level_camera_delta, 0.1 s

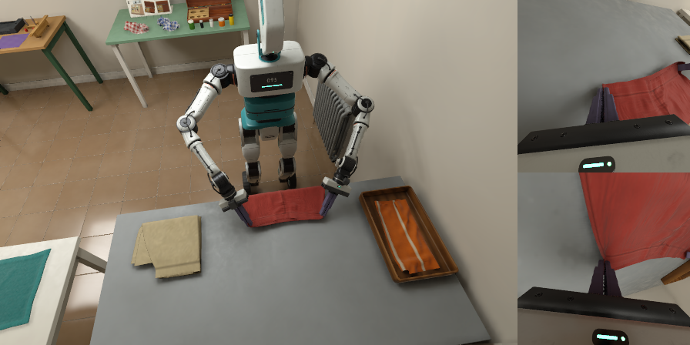R -94 1111 490, 44 78 -45, 90 -39 22, 3. L 262 1111 535, -40 69 -60, -91 -38 18, 3. Base. Camera 1143, -3 82 58, 100 4 0

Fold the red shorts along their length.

R498501503500501501497 L502502503500499499497 B500500500
